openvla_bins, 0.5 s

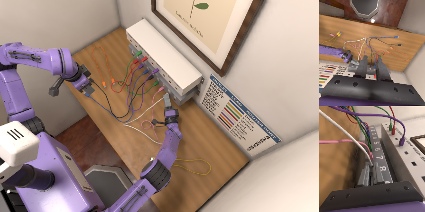R 36 -44 1232, -17 -90 40, 1 -40 -92, 12. L -276 -72 898, 12 30 95, -62 -72 31, 27. Base. Camera 1220, 1 -40 -91

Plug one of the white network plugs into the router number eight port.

136 121 131 128 130 132 0 128 128 128 128 128 128 74 128 128 128
